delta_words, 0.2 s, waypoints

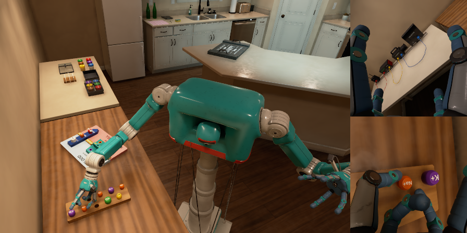R -404 987 670, -21 77 -60, -94 1 33, 30, tips 0 -22 123, 94 0 110, 0 22 123, 17 0 79. L 502 651 501, -91 14 -38, -38 3 92, 126, tips 0 73 123, 73 0 123, 0 -73 123, -73 0 123. Base. Camera 1904, 2 57 82, 100 -3 0

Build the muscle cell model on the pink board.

R left 2 down 14 near 3 tipaway 0 close 1t500500500i500500500m500500500r500500501 L up 1 B500500500
